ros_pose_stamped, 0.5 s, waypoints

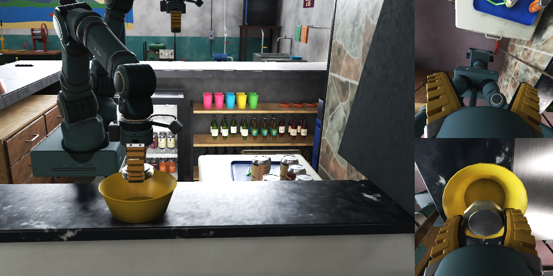R 316 -682 1150, -2 2 -100, 5 -100 -2, 62. L 393 -21 1421, 0 0 -100, 0 -100 0, 87. Camera 418 -1458 1469, 6 95 -30, 100 -6 1
right_pose: {position: {x: 0.3161, y: -0.6817, z: 1.1496}, orientation: {x: -1.000, y: -0.026, z: 0.012, w: 0.008}}
right_gripper: {position: 0.0617}
left_pose: {position: {x: 0.3930, y: -0.0211, z: 1.4207}, orientation: {x: 1.000, y: 0.000, z: 0.000, w: 0.000}}
left_gripper: {position: 0.0870}

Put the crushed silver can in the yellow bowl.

right_pose: {position: {x: 0.3160, y: -0.6818, z: 1.0852}, orientation: {x: -1.000, y: -0.027, z: 0.011, w: 0.008}}
right_gripper: {position: 0.0332}
left_pose: {position: {x: 0.3928, y: -0.0214, z: 1.4209}, orientation: {x: 1.000, y: 0.000, z: 0.000, w: 0.000}}
